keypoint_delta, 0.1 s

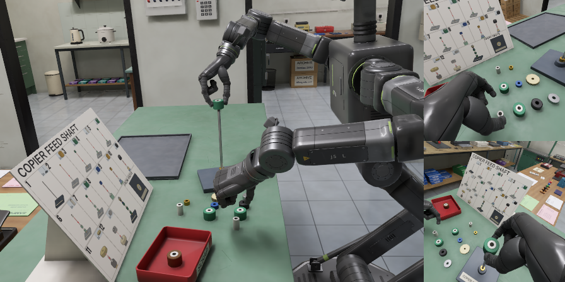R 1 286 1077, 14 91 -40, -95 0 -32, 15, tips 16 26 124, 15 67 125, 6 45 63, -10 43 56, -22 42 51. L 29 454 804, 9 91 41, 98 0 -21, 26, tips 15 -18 124, 15 -76 125, 6 -43 74, -10 -41 66, -21 -39 59. Base. Camera 540, -2 35 94, 100 6 0

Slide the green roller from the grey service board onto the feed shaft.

R500508500486500496514500505t500514496i502486496m500499500r500500500l500500500 L500500500504500499495500501t500500500m500500500r500500499l500500500 B500500500
